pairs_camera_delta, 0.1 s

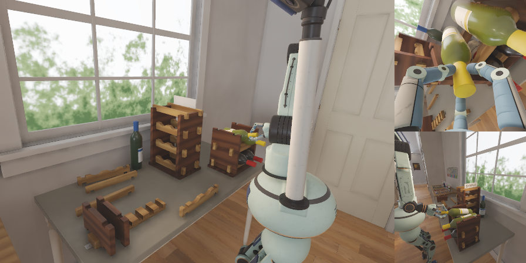R 328 19 1313, -70 21 68, 28 96 -1, 23, tips 0 -16 141, 15 12 145, -19 12 146. Base. Camera 663, 7 -95 -30

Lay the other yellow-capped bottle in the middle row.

position x=+4 y=+29 z=+3 rotation rx=+2.0 ry=-1.1 rz=+2.1 grip=-15 thumb thumb_x=-1 thumb_y=+11 thumb_z=-4 index index_x=-22 index_y=-17 index_z=-17 middle middle_x=+27 middle_y=-18 middle_z=-20 | base forward=+0 left=+0 turn_left=+0.0
